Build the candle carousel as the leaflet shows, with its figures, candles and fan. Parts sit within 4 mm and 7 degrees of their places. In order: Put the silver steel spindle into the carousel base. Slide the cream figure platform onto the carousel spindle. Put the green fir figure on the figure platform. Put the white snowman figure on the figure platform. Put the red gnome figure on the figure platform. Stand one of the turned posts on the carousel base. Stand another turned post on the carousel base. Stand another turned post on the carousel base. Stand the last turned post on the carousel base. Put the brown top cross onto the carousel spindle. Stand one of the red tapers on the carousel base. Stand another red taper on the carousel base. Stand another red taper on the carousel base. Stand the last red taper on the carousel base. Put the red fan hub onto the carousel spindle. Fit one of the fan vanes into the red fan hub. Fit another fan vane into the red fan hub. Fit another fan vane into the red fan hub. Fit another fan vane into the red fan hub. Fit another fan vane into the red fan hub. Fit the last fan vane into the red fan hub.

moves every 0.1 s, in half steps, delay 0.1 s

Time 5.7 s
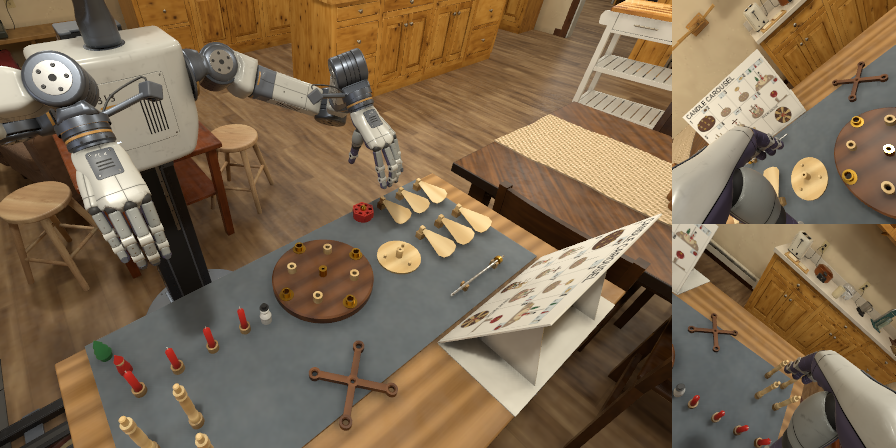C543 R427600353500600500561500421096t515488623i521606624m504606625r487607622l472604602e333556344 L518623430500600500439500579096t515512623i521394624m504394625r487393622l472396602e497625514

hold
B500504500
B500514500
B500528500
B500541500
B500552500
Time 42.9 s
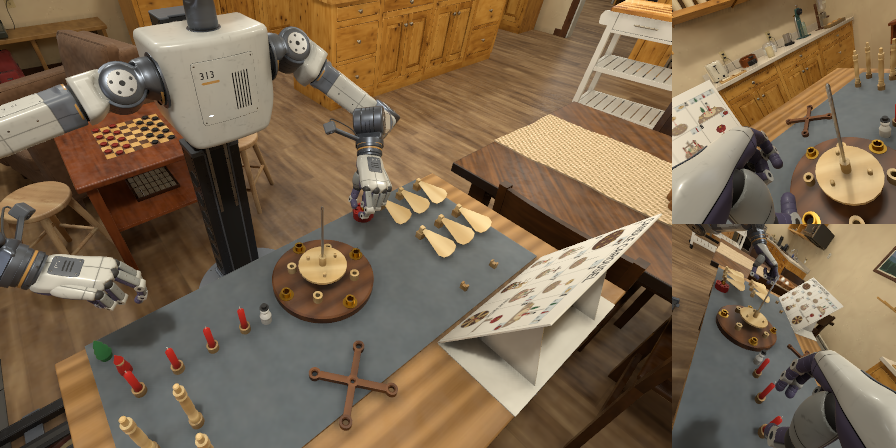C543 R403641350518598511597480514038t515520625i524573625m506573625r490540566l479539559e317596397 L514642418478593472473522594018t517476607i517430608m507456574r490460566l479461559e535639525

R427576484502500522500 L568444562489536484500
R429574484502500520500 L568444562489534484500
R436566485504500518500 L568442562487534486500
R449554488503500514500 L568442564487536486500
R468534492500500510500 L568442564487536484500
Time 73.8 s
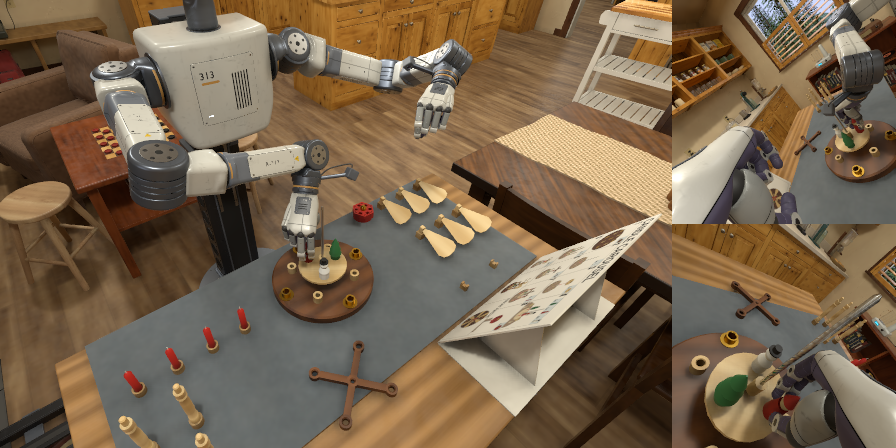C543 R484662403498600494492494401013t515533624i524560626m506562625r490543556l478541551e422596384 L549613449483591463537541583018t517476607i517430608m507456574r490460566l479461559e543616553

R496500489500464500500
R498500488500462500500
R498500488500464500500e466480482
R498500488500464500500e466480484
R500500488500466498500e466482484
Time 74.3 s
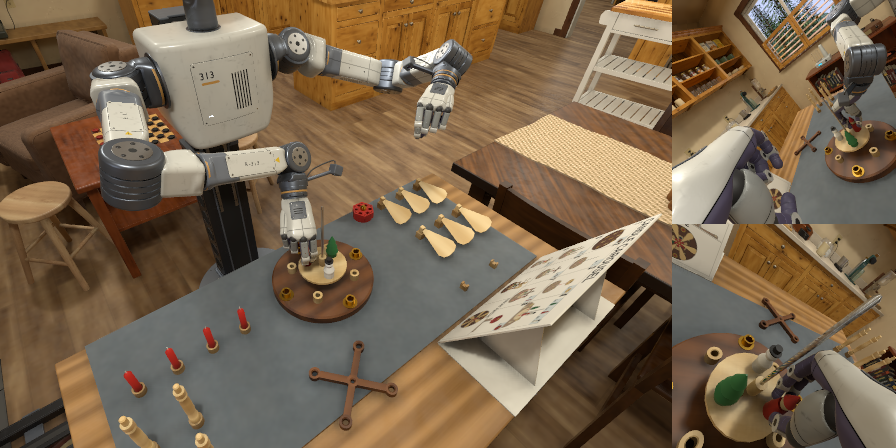C543 R483662400500600494524494403013t515533624i524560626m506562625r490543556l478541551e413592379 L549613449483591463537541583018t517476607i517430608m507456574r490460566l479461559e543616553

R500500492500480500500t502509498m499495498e478490492
R500500498500492500500e491498496
hold
hold
hold
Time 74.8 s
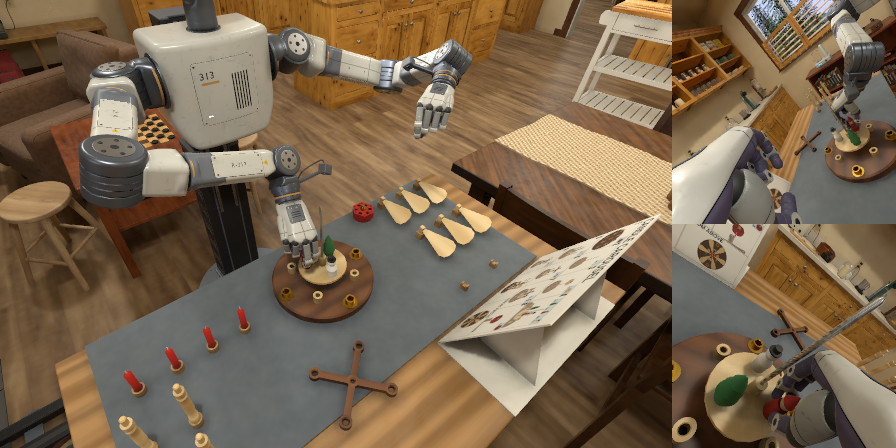C543 R483662398501600493540494409013t515533625i524560626m505561625r490543556l478541551e408589377 L549613449483591463537541583018t517476607i517430608m507456574r490460566l479461559e543617553

hold
Rt501508498i499495499m500497499
Rt501503499i500498499m500499499
Rt500499500i500501500m500501500
Rt500497500i500503500m500503500
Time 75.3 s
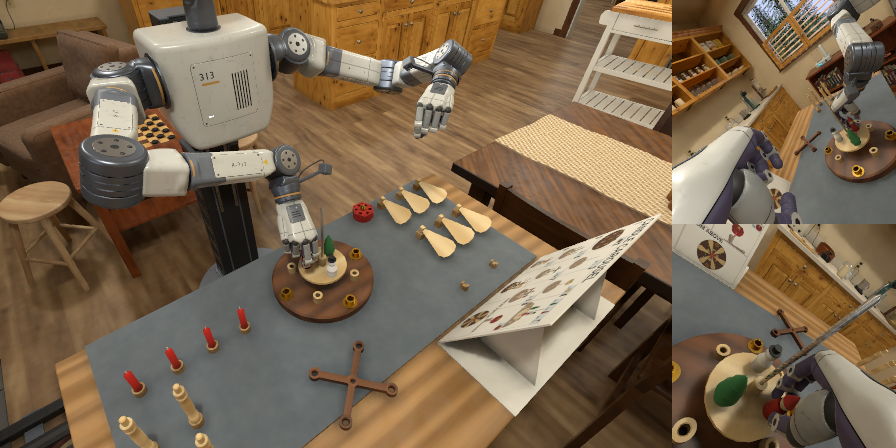C543 R483662398501600493540493408014t515532625i525561626m505561624r490543556l478541551e408589377 L549613449483591463537541583018t517476607i517430608m507456574r490460566l479461559e543617553

Rt500495500i500505500m500505500
Rt500488500i500511500m500512501r500499502l500500502
Rt500491500i499509500m501508501r500497504l501498505
Rr500498506l500499504
Rt500499500r500499504
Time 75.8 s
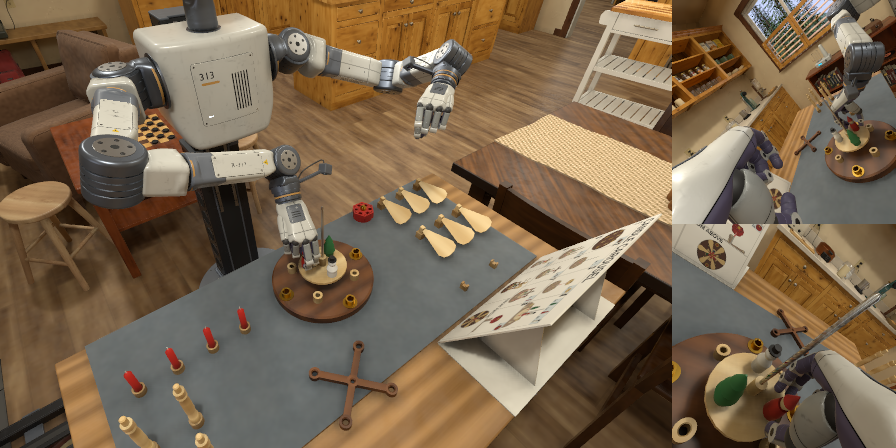C543 R483662398501600493540494408035t515522625i524572626m506572625r490541559l478540554e409589377 L549613449483591463537541583018t517476607i517430608m507456574r490460566l479461559e543617553

Rl500500502
R500498500i500499500r500500502
R500480500r500500502
R500458500t500503500i500497500m500498500r500500503l501499503
R492448489500498500500t500506499i500497499m500498499l501499502
R479454478502494500500t500502500i500498500m500498500r500500502
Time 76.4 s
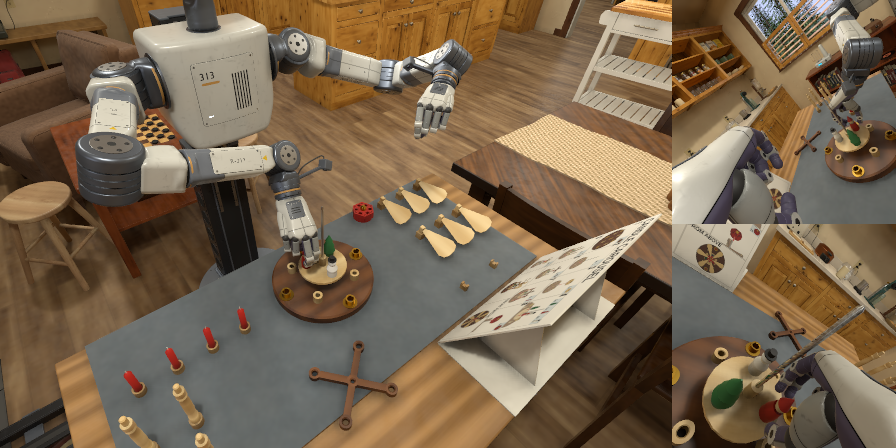C543 R483658398501600493540493408035t515522625i523571626m506571625r490540564l478539558e408587377 L549613449483591463537541583018t517476607i517430608m507456574r490460566l479461559e543617553

R462464455502488500500e424470479
R446478434502484502500t500499500e397474476
R434482418500480502500e378480480
R431482414500478502500e369486488
R431482414502478502500e373492499
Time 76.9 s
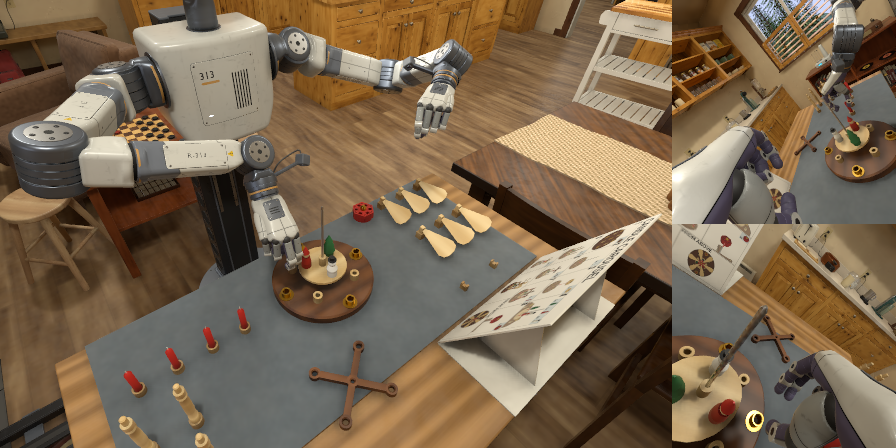C543 R472649385501600495550495413030t515524625i523569626m506569625r490540566l479539559e387581372 L549613449483591463537541583018t517476607i517430608m507456574r490460566l479461559e542616553

R433480414502480500500e377494509
R433482414502480500500e383496516
R433482412500478500500e392500522
R433482412500478502500e409500525
R433482414502478502500e422504526
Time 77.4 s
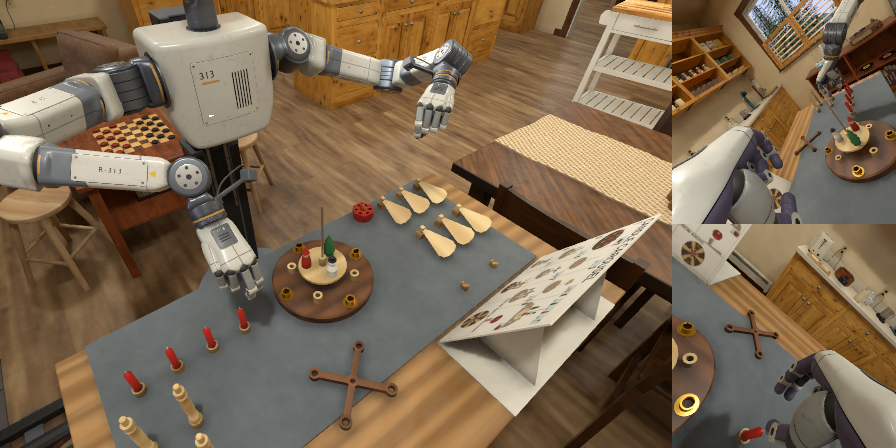C543 R454644362502600496566496425030t515524624i523569626m506569625r490540566l479539559e355579375 L549613449483591463537541583018t517476607i517430608m507456574r490460566l479461559e542616553

R437484411502478502500e437506523
R440488406500478500500e453506520
R445492403500478500500
R449496400500478502500
R455498399500478502500
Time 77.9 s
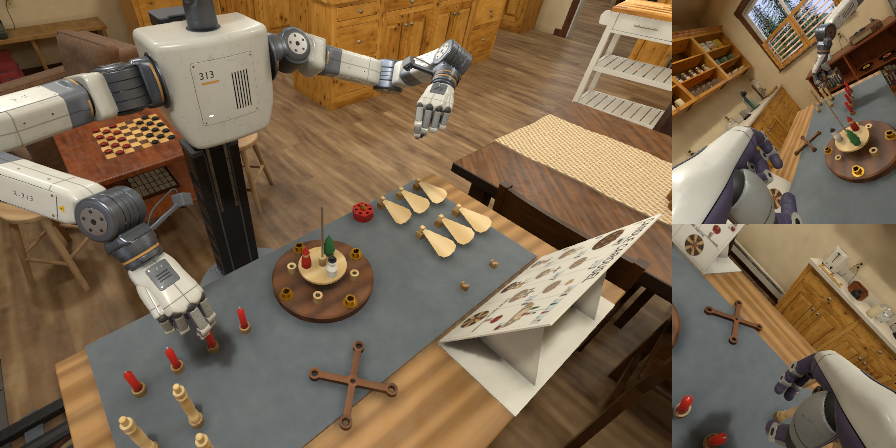C543 R438641338501600498579498439030t515524624i523569626m506569625r490540566l479539559e340581381 L549613449483591463537541583018t517476607i517430608m507456574r490460566l479461559e543616553

R457500401500478502500
R457500399500478502500
R457500401500478500500
R462502414500480500500e543512483
R470502433500484500500e545508483
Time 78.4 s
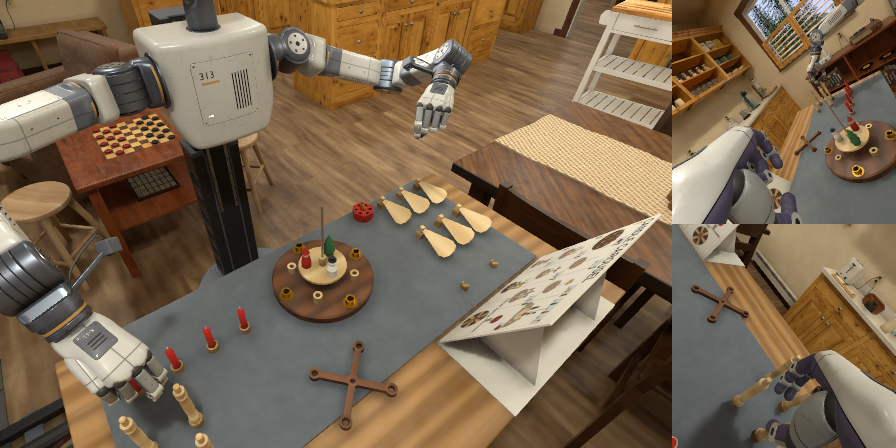C543 R426640312501600500590499455030t515524624i523569626m506569625r490540566l479539559e346584378 L549613449483591463537541583018t517476607i517430608m507456574r490460566l479461559e543616553

R484500460
R492498483498496500500
hold
hold
hold
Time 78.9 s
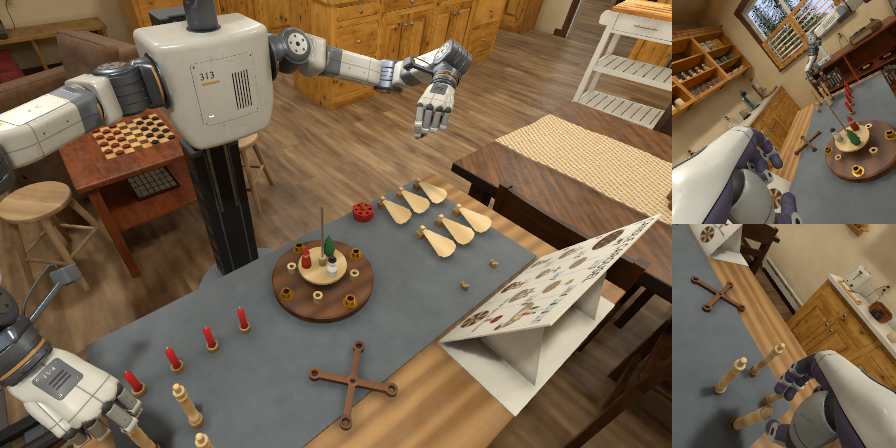C543 R422640302501600500593499463030t515524624i523569626m506569625r490540566l479539559e352586376 L549613449483591463537541583018t517476607i517430608m507456574r490460566l479461559e543616553

R500522500
R500542500
R500552498500500502500
R500548498
R500532500
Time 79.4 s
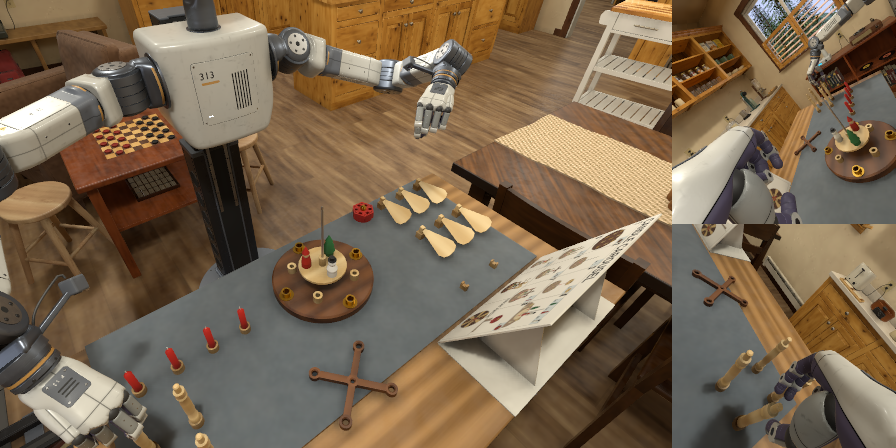C543 R422647302500600500593500463030t515524624i523569626m506569625r490540566l479539559e353588375 L549613449483591463537541583018t517476607i517430608m507456574r490460566l479461559e543616553

hold
hold
Rt500505500i500494500m500495500
hold
Rt500505500i500494500m500495500
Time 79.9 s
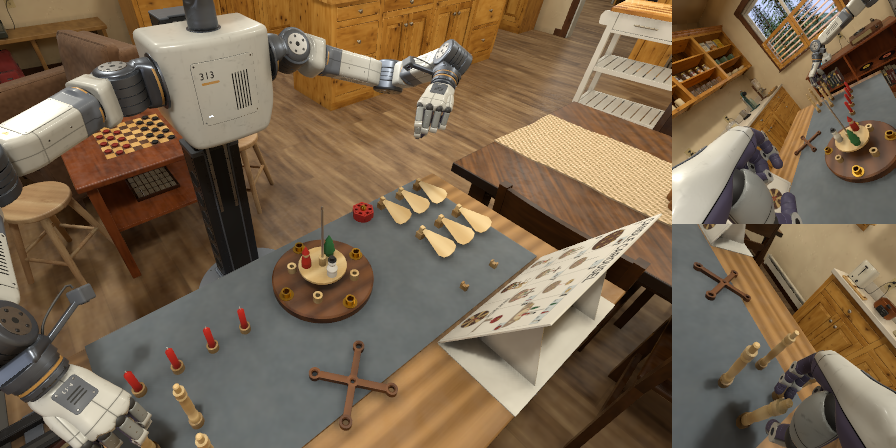C543 R422651302500600500593500463028t515525624i523568626m506568625r490540566l479539559e353590375 L549613449483591463537541583018t517476607i517430608m507456574r490460566l479461559e543616553

Rt500504500i500494500m500495500
Rt500504500i500494500m500495500
Rt500504500i500494500m500495500
Rt499500500i500498500m500494500
Rt500499500i500499499m500495500
